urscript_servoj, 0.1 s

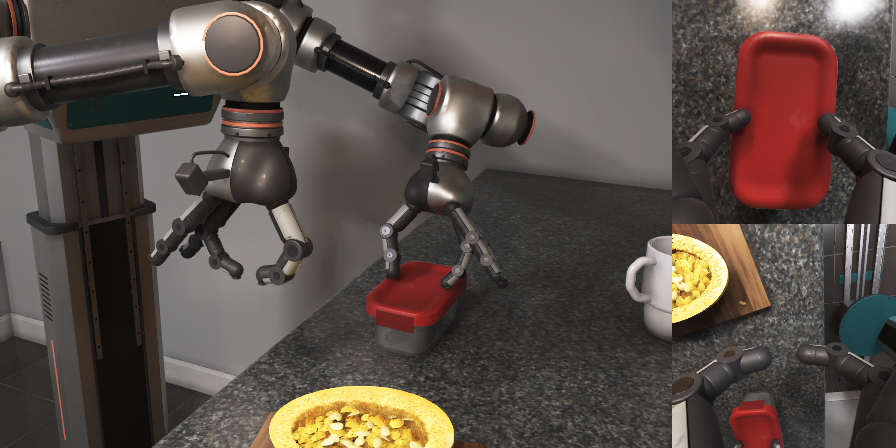R joints 81 27 -73 73 -106 102 25, 632 -172 1075, 3 -8 -100, -95 -31 -1, 19, tips 0 -19 129, 23 103 129, 0 18 131, -23 100 131. L joints 58 36 -58 84 -100 71 -122, 621 113 1001, 18 -49 -86, -94 -35 1, 58, tips 0 39 145, 23 -103 129, 0 -37 146, -23 -102 129. Torso joints 788. Base. Camera 1180 -570 1365, -69 65 -32, 68 73 1
servoj([1.4197, 0.4757, -1.2825, 1.2827, -1.8499, 1.7739, 0.4419]) # right
rq_move(217) # right
set_thumb([0.000, -0.019, 0.129]) # right
set_index([0.023, 0.103, 0.129]) # right
set_middle([0.000, 0.018, 0.131]) # right
set_ring([-0.023, 0.100, 0.131]) # right
servoj([1.0091, 0.6273, -1.0116, 1.4670, -1.7535, 1.2440, -2.1318]) # left
rq_move(138) # left
set_thumb([0.000, 0.039, 0.145]) # left
set_index([0.023, -0.103, 0.129]) # left
set_middle([0.000, -0.037, 0.146]) # left
set_ring([-0.023, -0.102, 0.129]) # left
set_torso([0.788])
set_base([0.000, 0.000, 0.0000])

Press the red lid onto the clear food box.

servoj([1.4195, 0.4735, -1.2830, 1.2768, -1.8505, 1.7728, 0.4384]) # right
set_index([0.023, 0.102, 0.129]) # right
set_middle([0.000, 0.017, 0.131]) # right
set_ring([-0.023, 0.103, 0.128]) # right
servoj([1.0010, 0.6243, -1.0142, 1.4573, -1.7565, 1.2348, -2.1407]) # left
rq_move(137) # left
set_thumb([0.000, 0.038, 0.145]) # left
